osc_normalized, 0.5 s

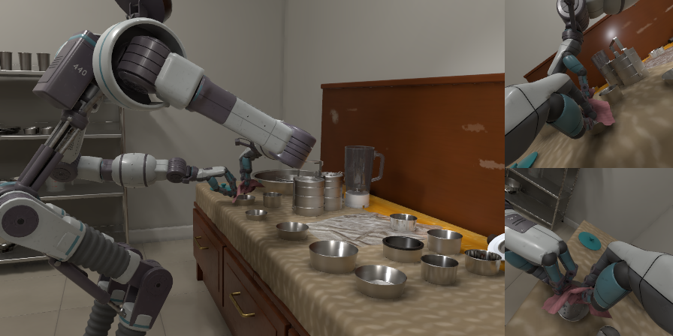R 729 182 656, -4 4 -100, 39 92 2, 0, tips 20 40 152, 30 56 153, 6 55 151. L 665 199 613, 58 -23 -78, -72 30 -62, 0, tips 19 -51 151, 32 -64 155, 5 -64 155. Base. Camera -407 -1282 1012, 62 77 -16, 78 -62 1

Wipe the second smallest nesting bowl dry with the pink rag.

[-0.025, 0.006, -0.419, -0.007, 0.006, 0.006, 1.00, 0.000, 0.000, 0.000, 0.000, 0.000, 0.000, 0.000, 0.000, 0.000, -0.001, -0.003, -0.068, -0.005, -0.008, 0.002, 1.00, 0.013, -0.071, -0.019, -0.013, 0.053, -0.015, 0.007, 0.043, -0.020, 0.000, 0.000, 0.000]
